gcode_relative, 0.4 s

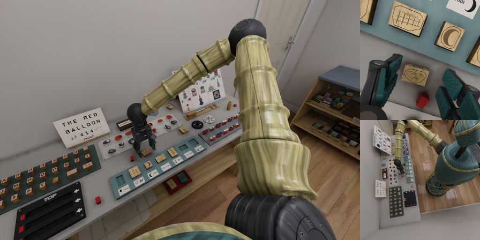R 625 -250 53, -1 0 -100, 3 100 0, 64. Base. Head -40 40. Camera 116 -56 682, 59 -49 -65, -64 -77 0

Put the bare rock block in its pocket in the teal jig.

G91 G1 X1.8 Y-4.0 Z-6.0 A0.0 B-0.2 C0.3 S64.3
